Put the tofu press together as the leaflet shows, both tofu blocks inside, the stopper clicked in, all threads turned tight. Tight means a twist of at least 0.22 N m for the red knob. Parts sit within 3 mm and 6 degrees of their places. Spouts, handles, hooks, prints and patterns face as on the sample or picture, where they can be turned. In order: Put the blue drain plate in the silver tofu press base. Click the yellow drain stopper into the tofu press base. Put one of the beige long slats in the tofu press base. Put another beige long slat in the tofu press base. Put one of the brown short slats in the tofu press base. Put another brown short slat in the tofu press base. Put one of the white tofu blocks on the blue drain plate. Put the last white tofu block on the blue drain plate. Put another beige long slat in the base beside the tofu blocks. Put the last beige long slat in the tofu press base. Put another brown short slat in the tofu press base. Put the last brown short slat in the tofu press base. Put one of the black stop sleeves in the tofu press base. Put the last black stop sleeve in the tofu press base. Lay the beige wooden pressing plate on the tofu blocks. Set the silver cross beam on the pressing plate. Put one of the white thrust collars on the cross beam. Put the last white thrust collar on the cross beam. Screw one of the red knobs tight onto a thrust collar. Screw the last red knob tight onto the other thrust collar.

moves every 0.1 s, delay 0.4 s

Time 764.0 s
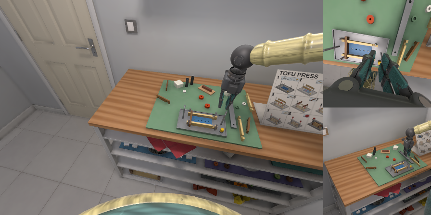C545 R578620376499600501593501464020e649513290

R538533496500503499500
R524538498500503499500e509519499
R513536499e505515505
R506528499500501499500e502510507
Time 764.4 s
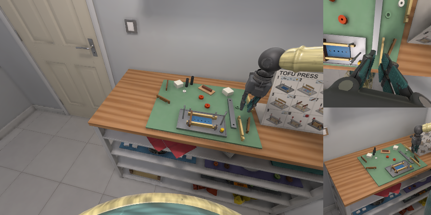C545 R603622372499600501590501457020e661522275

R502519499
R500511499
R499505500
hold
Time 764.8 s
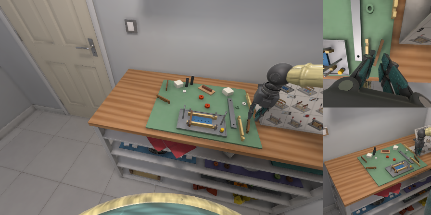C545 R616637371499600500588501453020e666530273

hold
hold
hold
hold
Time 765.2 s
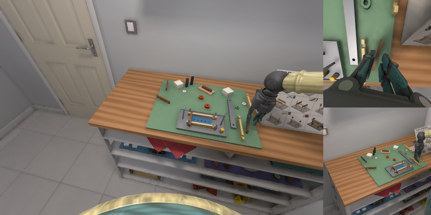C545 R616644370500600500588500453020e666532275

R499499500
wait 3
R499506500500500500504
R499512500
R500515500
R500515500
R499512500
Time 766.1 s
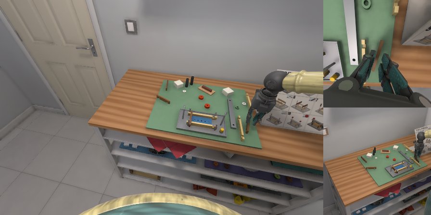C545 R616644371500600500588500453020e666532275

R499507500
R499503500
hold
hold
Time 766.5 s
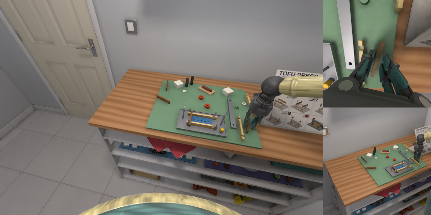C545 R616650371500600500588500453024e665533278

hold
R499499499500501500477
hold
R499499500500500500500
hold
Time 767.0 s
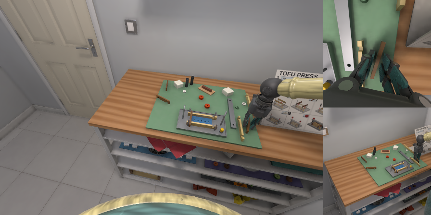C545 R616652371500600500588500453024e665533279

hold
hold
R500496499
R500490500
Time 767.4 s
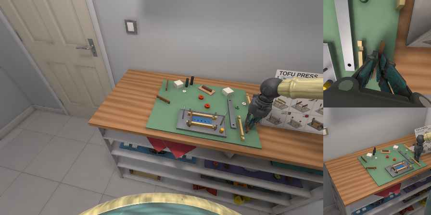C545 R616651371500600500588500452009e665533278

R498480500e502497492
R494470500e501493490
R486461500500498500500e497486493
R476455501500496500500e492480499
R464457502499494500500e487477506
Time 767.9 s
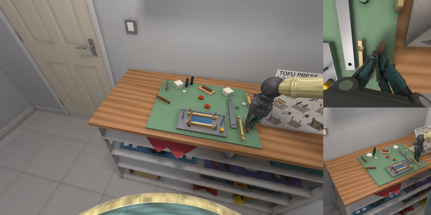C545 R616650371500600500588500452008e665533278

R455463503499493500500e482476514
R449471503500492500500e478477520
R447476503500492500500e476478523
R446486503500493500500e474481527
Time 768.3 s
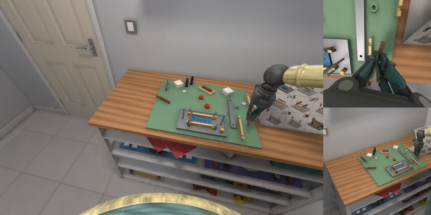C545 R610634371500600501589501455008e664527274

R447498503500493501500e473486530
R456513503500494501500e477495530
R469527503500495501500
R482533501500496501500
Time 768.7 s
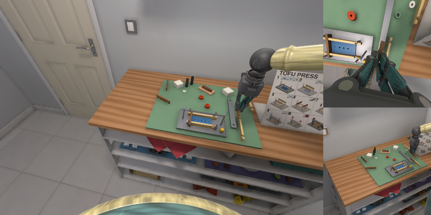C545 R590620373500600500594500465008e655516282

R492531500
R497523500
R499515500
R499508500
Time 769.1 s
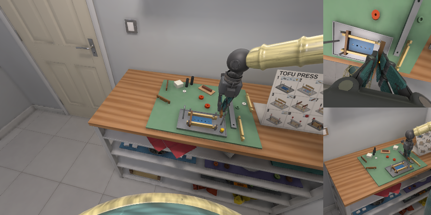C545 R571624374500600500597500474008e645513296

hold
R500500500
hold
hold
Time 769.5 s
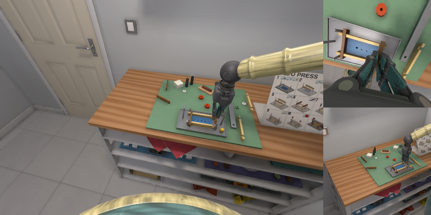C545 R569635374500600500597500476008e642516301

hold
R500501500500501500500
R500503499
R500506499e502505502
R500508500500499500500
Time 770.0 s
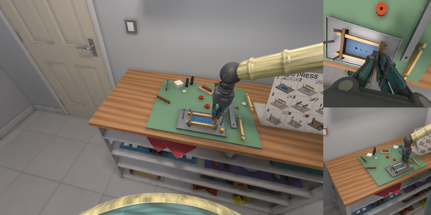C545 R569636374500600500597500476008e642516302

R500511500
R500513500
R500514499500501500500
R501514500
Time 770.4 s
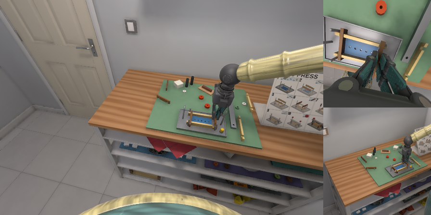C545 R569638374500600500597500475008e643517302

R501514500500501500500
R500513499
R499509499e500505504
R500505500e501504502
